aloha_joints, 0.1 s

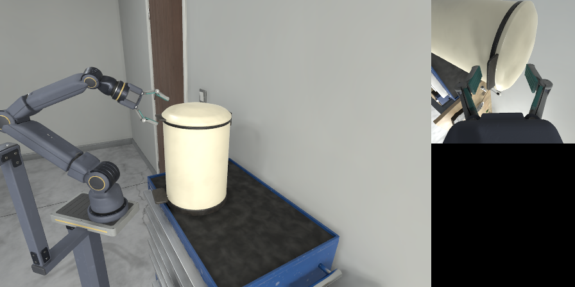R joints -11 -61 7 129 28 56 56, 255 151 373, 69 53 -50, 29 44 85, 80. Camera 645 -592 589, -23 90 -38, 96 26 3
[-0.193, -1.066, 0.117, 2.250, 0.496, 0.972, 0.984, 0.83]

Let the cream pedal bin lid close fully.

[-0.197, -1.122, 0.070, 2.201, 0.461, 1.081, 1.002, 1.00]
